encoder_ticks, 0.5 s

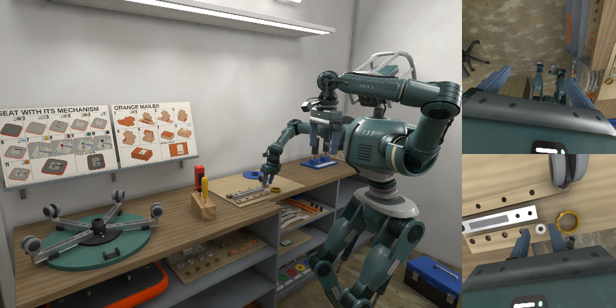R joints 78 77 -98 122 63 -82 117, 366 -380 858, 9 -24 -97, -92 -38 1, 38. L joints 144 38 -120 91 130 -97 44, 431 213 1202, 0 0 -100, 0 -100 0, 110. Torso joints 385. Base. Camera 964 1003 1408, -26 -93 -25, -96 27 1
2935,2929,937,3442,2769,1113,3380,38,3687,2485,679,3086,3527,943,2549,110,385,0,0,2048

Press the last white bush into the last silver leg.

2899,2912,922,3419,2734,1151,3395,38,3687,2485,679,3086,3527,943,2549,110,385,0,0,2048
